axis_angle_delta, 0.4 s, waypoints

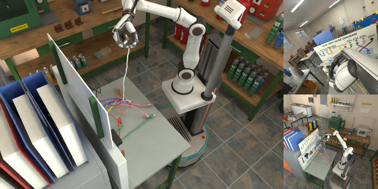R 498 69 656, -13 87 -48, 99 14 0, 0, tips 24 58 155, 26 77 156, 10 64 89, -15 61 80, -31 60 72. Base. Camera 831 952 1409, -26 -58 -77, -92 39 1

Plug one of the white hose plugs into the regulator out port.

position: 7.6 12.1 2.0; rotation: 0.06 -0.51 -0.86 0.4; thumb: 0.2 1.5 -0.8; index: 0.3 -1.3 -0.8; middle: 0.0 0.0 0.1; ring: 0.0 0.0 0.0; little: 0.1 -0.1 0.0
